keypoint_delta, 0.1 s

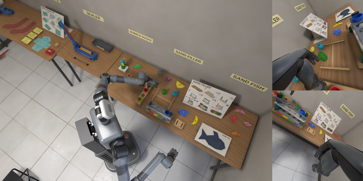R 224 1647 217, -1 100 0, 68 1 73, 22, tips 17 27 123, 25 66 125, 6 66 125, -13 40 67. L 92 1652 898, -1 100 -1, -100 -1 -7, 70, tips 16 -3 123, 27 -90 125, 6 -90 125, -13 -41 66. Base. Camera 1798, -4 89 46, 100 5 0

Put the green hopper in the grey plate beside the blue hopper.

R500500500t500500500i500500500m500500500r500500500 L482506539502501508502500492t500500500i500501500m500500500r500500499 B500500500
